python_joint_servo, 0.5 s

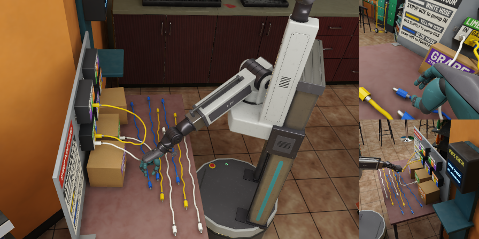R joints -47 64 36 3 -17 20, 447 467 808, -4 31 -95, 87 49 12, 23, tips 15 29 122, 24 67 123, 6 67 123, -8 32 78, -18 32 70. Torso joints 707. Base. Camera 83 1433 2095, 17 -73 -66, -96 -29 6
arm.servo_j([-0.816, 1.118, 0.036, 0.050, -0.303, 0.345])
arm.gripper.move(0.023)
arm.move_thumb(0.015, 0.029, 0.122)
arm.move_index(0.024, 0.067, 0.123)
arm.move_middle(0.006, 0.067, 0.123)
arm.move_ring(-0.008, 0.032, 0.078)
arm.move_little(-0.018, 0.032, 0.070)
torso.move(0.707)
base.move(0.000, 0.000, 0.000)

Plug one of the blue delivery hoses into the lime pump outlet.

arm.servo_j([-0.851, 1.074, 0.057, 0.025, -0.263, 0.386])
arm.move_middle(0.006, 0.066, 0.123)
arm.move_ring(-0.008, 0.031, 0.077)
arm.move_little(-0.018, 0.032, 0.071)
